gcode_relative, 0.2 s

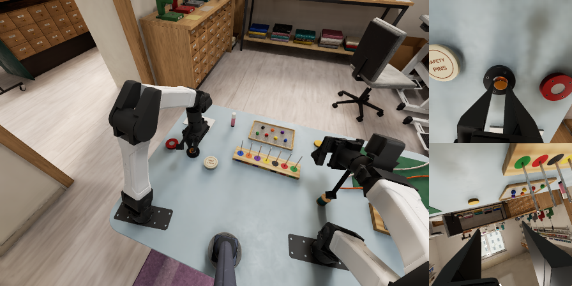R 349 -305 122, 86 19 -48, -16 98 10, 75. L 359 201 31, -1 0 -100, 30 95 -1, 23. Camera -85 15 640, 62 12 -77, 19 -98 0

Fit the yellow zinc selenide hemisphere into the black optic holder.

T2 G91 G1 X0.9 Y-1.4 Z-0.8 A-0.1 B-0.3 C1.4 S22.0
